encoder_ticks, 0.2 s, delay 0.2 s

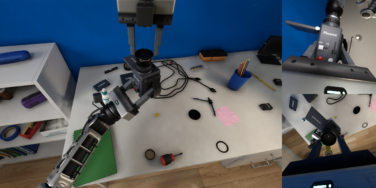R joints 107 10 -88 82 -74 97 -106, 435 11 361, -1 1 -100, -2 -100 -1, 50. L joints -3 9 -20 98 -42 42 -122, 431 9 235, 51 -73 47, -82 -57 -1, 68. Torso joints 429. Base. Head 3 50. Camera 117 4 558, 64 3 -77, 5 -100 0
3265,2167,1043,2982,1211,3148,840,50,2018,2146,1820,3160,1575,2521,656,68,429,0,0,2048,2082,2617

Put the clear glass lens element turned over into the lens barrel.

3272,2165,1048,2975,1215,3156,837,50,2018,2145,1821,3160,1575,2522,655,57,429,0,0,2048,2082,2617
